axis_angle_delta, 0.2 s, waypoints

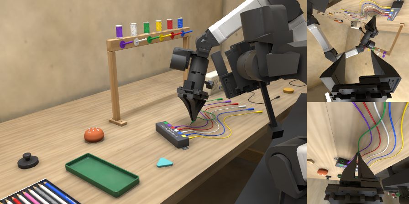R 439 -78 32, 4 39 -92, -100 6 -1, 4. L 215 119 230, 51 -83 -23, 76 56 -33, 75. Camera 21 794 428, 52 -79 -33, -84 -54 -4

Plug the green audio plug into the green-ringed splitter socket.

right position: 0.9 0.5 0.5; rotation: 0.31 -0.02 -0.95 7.8; gripper: 0.0
